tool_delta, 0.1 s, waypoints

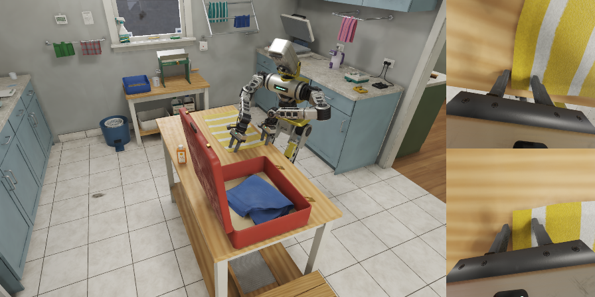R 56 951 1417, -35 92 -16, -53 -5 84, 47. L 264 952 1501, -18 98 -2, -38 -5 92, 47. Base. Camera 1818, 0 56 83, 100 1 0

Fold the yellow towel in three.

R500500502500500500492 L500500503500500500492 B500500500
